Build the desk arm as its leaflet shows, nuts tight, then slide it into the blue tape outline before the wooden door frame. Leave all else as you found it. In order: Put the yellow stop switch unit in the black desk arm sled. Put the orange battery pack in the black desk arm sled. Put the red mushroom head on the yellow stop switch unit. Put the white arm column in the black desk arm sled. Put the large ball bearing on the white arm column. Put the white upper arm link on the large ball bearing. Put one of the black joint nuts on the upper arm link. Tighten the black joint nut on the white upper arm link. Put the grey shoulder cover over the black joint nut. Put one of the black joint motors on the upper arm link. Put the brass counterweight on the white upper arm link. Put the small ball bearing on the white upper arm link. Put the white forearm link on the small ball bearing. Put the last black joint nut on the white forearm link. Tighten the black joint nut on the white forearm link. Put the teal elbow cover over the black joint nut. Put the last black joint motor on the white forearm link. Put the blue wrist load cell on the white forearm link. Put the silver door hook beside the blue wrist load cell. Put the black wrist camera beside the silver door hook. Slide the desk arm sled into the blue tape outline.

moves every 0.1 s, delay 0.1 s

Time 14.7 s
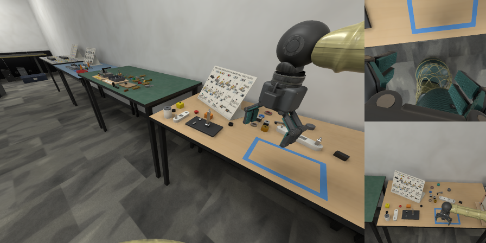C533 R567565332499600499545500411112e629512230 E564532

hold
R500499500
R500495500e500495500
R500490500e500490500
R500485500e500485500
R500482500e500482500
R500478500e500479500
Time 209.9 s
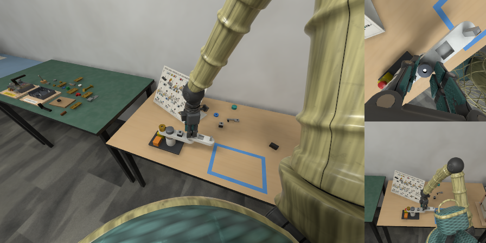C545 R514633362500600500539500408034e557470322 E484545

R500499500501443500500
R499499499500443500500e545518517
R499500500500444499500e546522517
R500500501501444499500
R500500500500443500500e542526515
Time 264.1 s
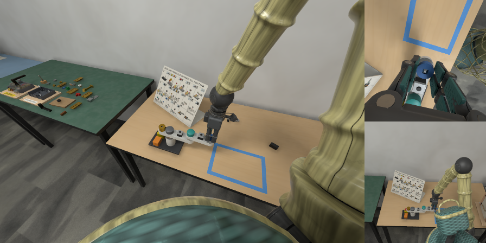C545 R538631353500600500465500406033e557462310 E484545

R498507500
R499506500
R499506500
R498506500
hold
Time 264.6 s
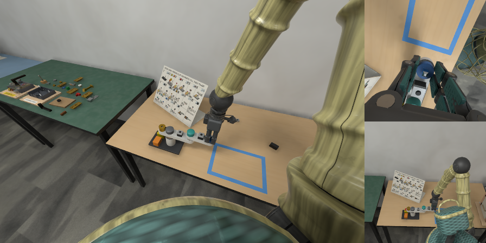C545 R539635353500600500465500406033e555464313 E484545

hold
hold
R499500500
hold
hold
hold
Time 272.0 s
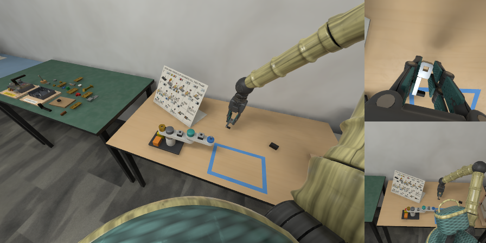C545 R576645395500600501588501453025e620496326 E484545

R474481471500467500500e512495484
R474481471500466500500e512496484
R474481470499466499500e512498486
R474481470499466499500e511499487
R474481471500466500500e510499488
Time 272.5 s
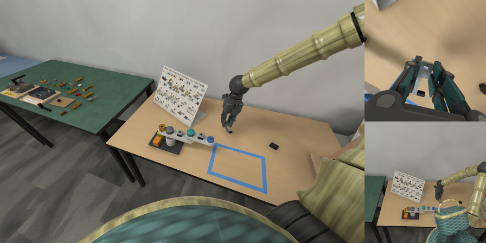C545 R562635378500600500599500516025e625493318 E484545

R474482471500467500500e510500489
R474482470499467500500e509501491
R475482472499468500500e508501493
R477483474499470500500e506501495
R480487477499474500500e505502497
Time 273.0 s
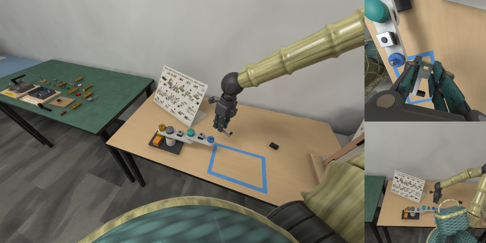C545 R548625363500600500570500572025e629492313 E484545

R482490480500477500500e503503499
R484496483500480500500
R486502486499483500500
R491508490499489500500
R496511496500495501500
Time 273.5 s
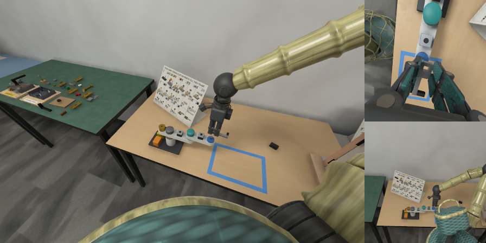C545 R540622353501600500537500593025e628493315 E484545

R499507499
R499502499
hold
hold
R500500500
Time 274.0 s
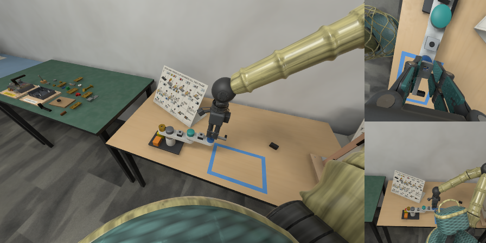C545 R539625352500600500535500594025e628493316 E484545

R501502499
R501504499
R501504499
R500505499
R500505499500500499500e498502505
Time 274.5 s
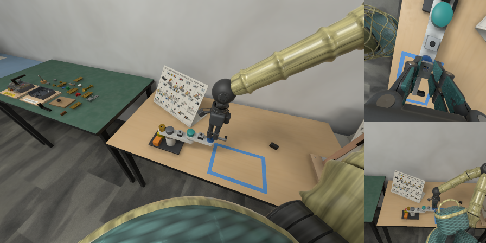C545 R540627352500600500535500594025e627494317 E484545

R499505500
R499505500
R499505500
R499507500
R499500500500500500500
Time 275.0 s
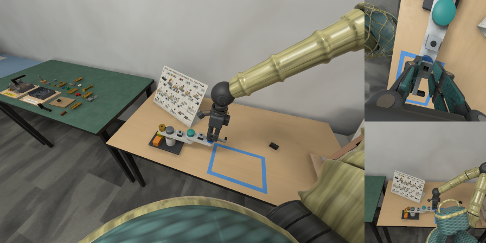C545 R540629352501600500535500594025e626494320 E484545

hold
hold
hold
hold
hold
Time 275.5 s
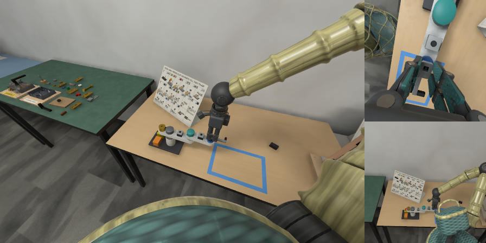C545 R540629352501600500535500594025e626494319 E484545

hold
R499501500
R499503501
R499504501
R499505500
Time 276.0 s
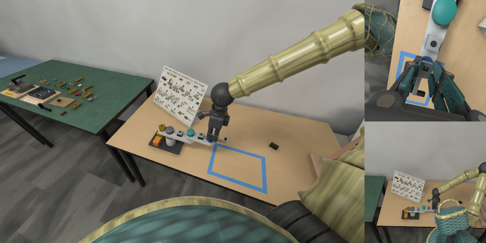C545 R540630352501600500535500594025e625494320 E484545

R499505499
R499505500
R499505500
hold
hold
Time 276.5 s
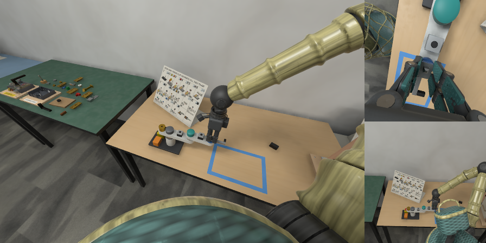C545 R540633352501600500535500594025e624495321 E484545

hold
R499501500500500500515
R499501500500500500511
hold
hold
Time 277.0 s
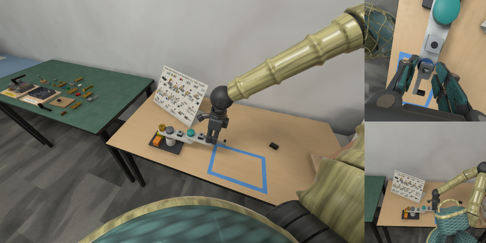C545 R540633352501600500535500594036e624495321 E484545

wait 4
R500500500
hold
hold
R500492500
R501484501500501500500e510498488
R506476506500507500500e515497482
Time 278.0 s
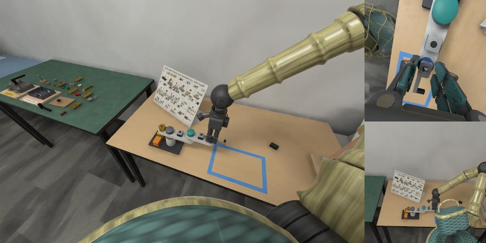C545 R540630352501600500535500594036e626494319 E484545

R513474513500515500505e516496478
R520485520500523500500
R525500524500528500500
R528508526500531500497e503499496
R529511525500533500500e501500499
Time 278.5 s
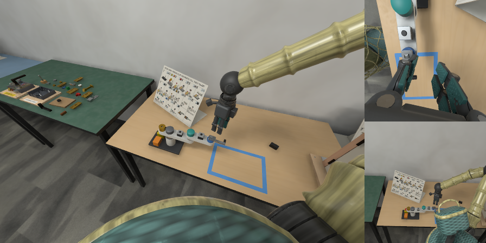C545 R552625363500600500572500569041e632493311 E484545

R530512523500534500500e498498500
R530512521500533499500e497497500
R530511519500533499500e496496500
R530511516500533500503e496496500
R531512515501533500500e495495500
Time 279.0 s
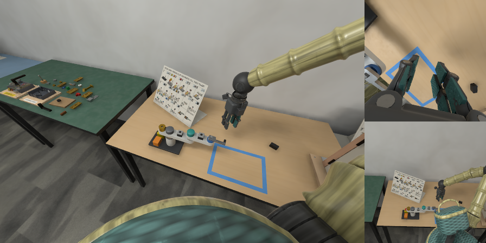C545 R568631375500600499599501512039e631493311 E484545

R531512513500533500500e494496500
R531511510500533500500e494496501
R532511509500533499500e494495501
R532512506500533499500e493495502
R532512505500533500500e493496502
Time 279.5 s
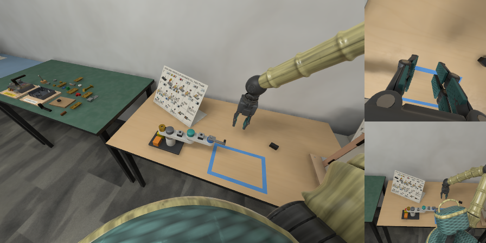C545 R586638380499600499587500450041e629491311 E484545

R532511503500533500505e493495502
R533511501500533499503e493496503
R533511498500533499500
R533511497500533500500
R533511496500533500500e495498503
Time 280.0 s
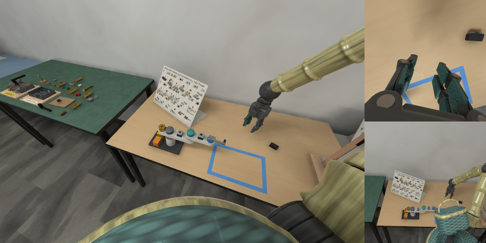C545 R605645381499600500539500408044e626489313 E484545

R534512493500533500500e496500503
R535512490500533500504e496500503
R535512489500533499500e497500504
R534512487500533499500
R534512485500532500500
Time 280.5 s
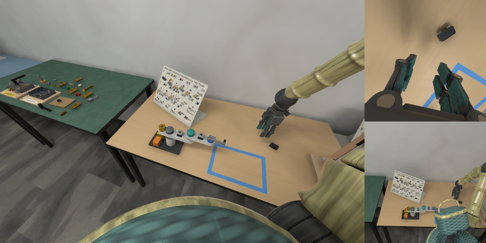C545 R624652375499600500476500403048e625490314 E484545

R532511485500530500500
R530511485500528500500
R525514486499523500500e505507504
R519517489499518499503e506510506
R512517493500511499500e503510508
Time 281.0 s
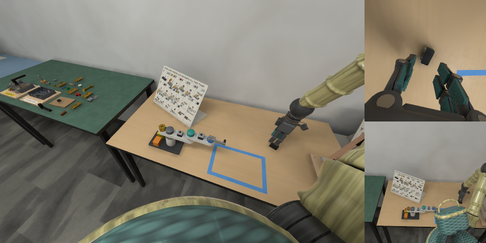C545 R640659368499600500433500425049e628493316 E484545

R504513496500504500500e501508508
R500506498500501500496e500504506
Re499501503
hold
hold
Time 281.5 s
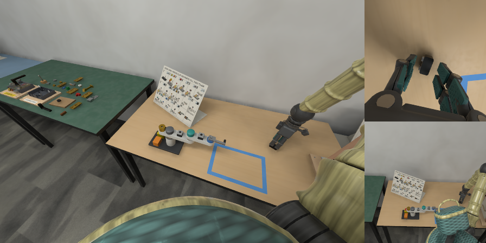C545 R641663367499600500430500428048e628496318 E484545

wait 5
R499499500
hold
hold
hold
R500499500500496500500
R500499500500491499500
R500500499500485499500
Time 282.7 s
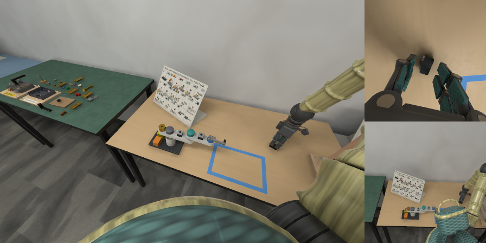C545 R641663367500600500435500424048e628495318 E484545

R499500499500479500500e512503490
R499499499501474500500
R500500499501469499500e517505486
R500500500500468499500
R499499500500468500500
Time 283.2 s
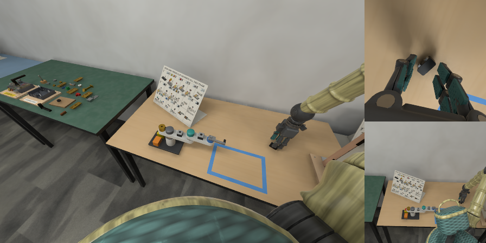C545 R641663367500600500482500402048e636498311 E484545

R500499500500467500500e509504493
R500500499500467499500e502501499
R499500500500467499500e501501499
R498499500500467500500e500500500
R499499499500468500500e497498502
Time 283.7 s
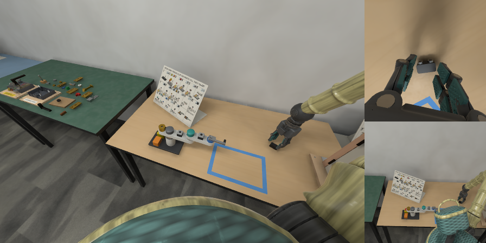C545 R641663367500600500544500410048e639499309 E484545

R500499499501468500500e498499502
R500500500501467499500e501500499
R500499500500467499500e502501498
R500500499500467500500e501501499
R500499499500467500500e498499502
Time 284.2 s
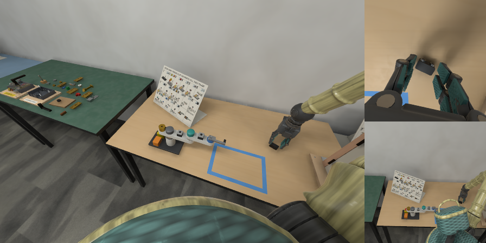C545 R641663367500600500588501453048e639499309 E484545

R499499499500467499500e499499502
R499499500500467499500e500500500
R500500499500467500500e500501500
R500500499500468500500e501501499
R500499500501468500500e501500499
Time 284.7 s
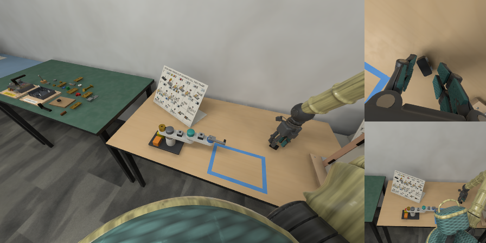C545 R641663366500600500599500515048e639499309 E484545

R499500500501468500500e501500499
R499501499500470499500e502502500
R500503499500473499500e502503501
R500508500500478500500e500505506
R499513500500484500500
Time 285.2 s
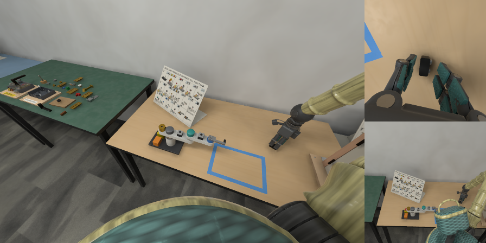C545 R641665367500600500577500563048e640501310 E484545

R499515500500491500500
R500513500500496500487
R500507499
hold
hold
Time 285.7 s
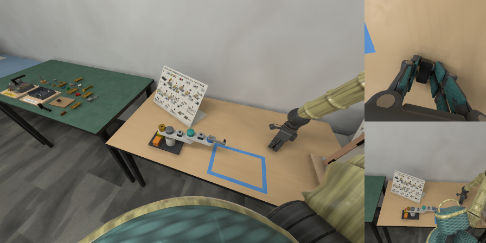C545 R641671366499600499571501570035e641505313 E484545

R499499500501500500481
hold
hold
hold
hold
hold
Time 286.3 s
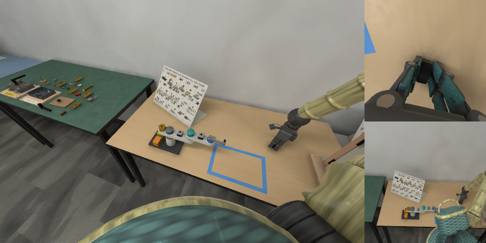C545 R641670367499600500571500570025e641504313 E484545

R498492499
R494484499500502500500
R483477497500505500500
R471473495499509500500
R462471495499512499500
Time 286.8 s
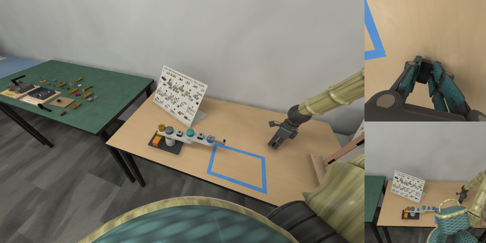C545 R634662365499600500576500564025e633496311 E484545

R455471493499513500500
R449471492500515500500
R446471492500517501500
R445471492499517501500e461473496
R447472493499517501500e461473492
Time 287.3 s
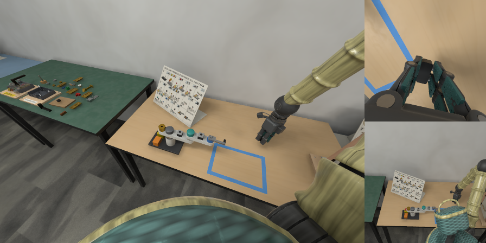C545 R608646362501600500592499539025e609478313 E484545

R448472493500518501500e457473490
R446471492500518502500e456474487
R444470492500517501500e455476484
R443471492499518501500e455478482
R444474492499518501500e455481482
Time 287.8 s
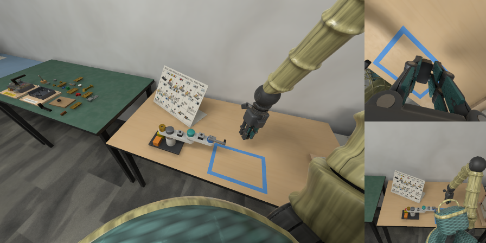C545 R578630358501600500600499506025e580463306 E484545

R445478493500517502500
R448483494500516502500
R454488494500515501500
R462493495500513501500
R467496496500510502500
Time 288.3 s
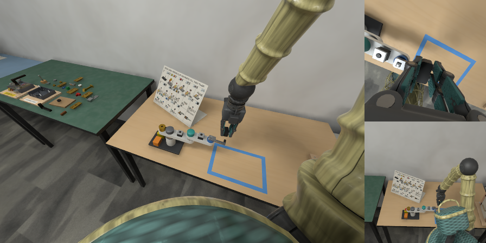C545 R552622354501600500597499477025e557457298 E484545

R470499497500509502500
R474502497500509501500
R480506498500506501500
R488509500500503501500
R496506500
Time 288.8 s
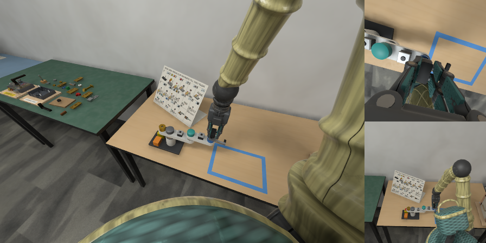C545 R539625352500600500593500464025e547458300 E484545

R500502500
R500499499500500500500
hold
hold
R500502501
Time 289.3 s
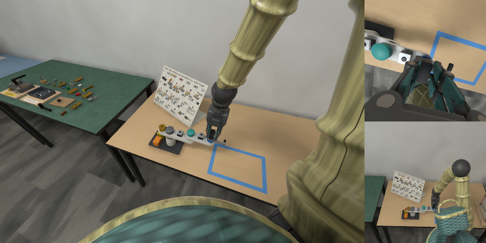C545 R539625352500600500593500464025e547458300 E484545

R499504501500501500500
R499505500
R499505500
R500505500
R500505500
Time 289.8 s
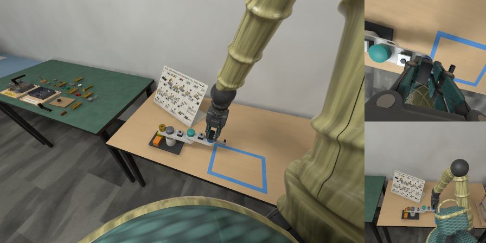C545 R539628352500600500593500463025e546459303 E484545

R500505500
R499506500500500499500
R499507500
R498506500
R500496500
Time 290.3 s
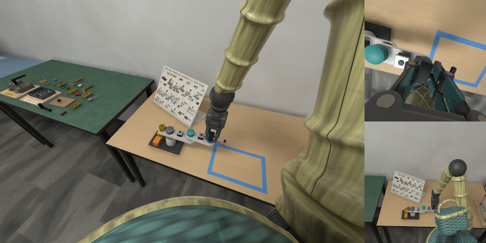C545 R539630352501600500593499463025e544461305 E484545

R499495500
hold
hold
hold
hold
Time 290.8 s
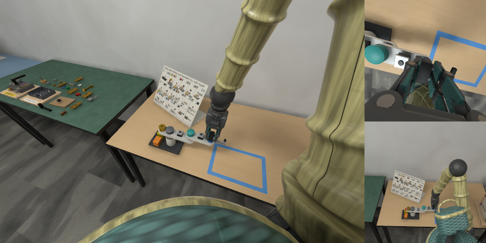C545 R539629352501600500593499463025e544460304 E484545

R499502500
R499505500
R499504500
hold
R499501500499500499500
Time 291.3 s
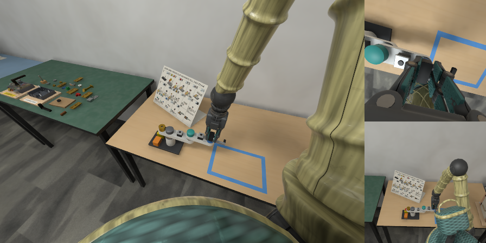C545 R539630352499600501593501463025e546461306 E484545

R498499500499500499514
R499499500499500499511
R499500500
hold
hold
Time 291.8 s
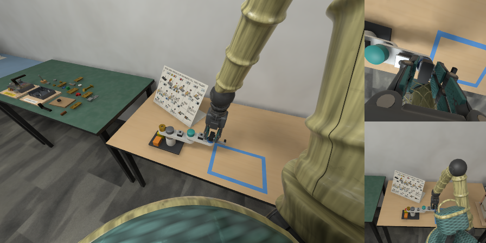C545 R539630352500600500593500463037e545461305 E484545

hold
hold
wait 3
R500493500
R498486500500501500503
R489479503500506500500
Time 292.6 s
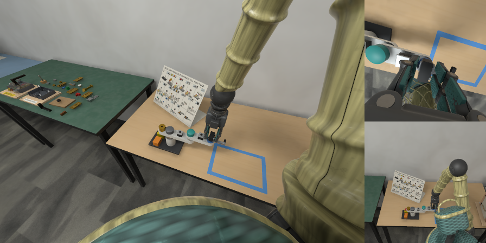C545 R539627352500600500593500463039e545459302 E484545

R478477508500511500506
R467485513500515500500
R460496515500519500505
R454504518500522500500
R450508519500524501506
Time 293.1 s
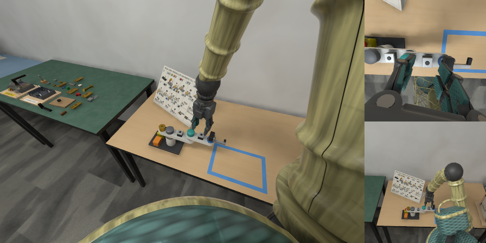C545 R520621359501600500577499436050e525460297 E484545

R447509520500526501500
R449508519500525501500e458518506
R468505512500515501500e490508510
R490502504e519498513
Re531495514
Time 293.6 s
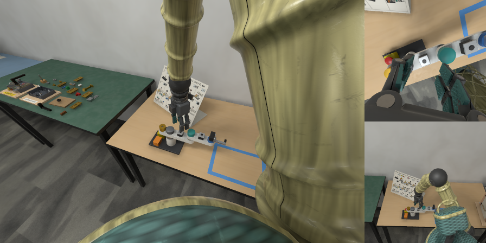C545 R500624367501600499552499414056e512466301 E484545

Re531496513
Re529497513
R498499500e528498512
Re527499512
R498500501500501500506e524501513
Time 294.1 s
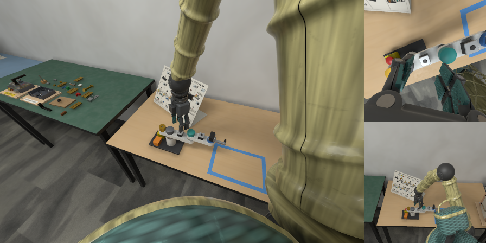C545 R500624367500600500552500414056e527465308 E484545

R478503508500511500500e500507513
R456507516500521500513e467514510
R444511520500526500500e449520507
R444513521500527500505
R447517520500526500500
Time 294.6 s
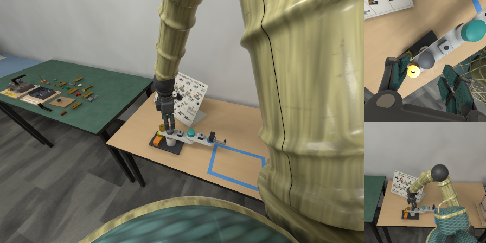C545 R479629375501600499517499401075e511473312 E484545

R449522519500524501504e459529514
R452531518501523501500e475532526
R457537517501521501503e481535531
R465540514500517501500e482536530
R471540511501514501500e483535526
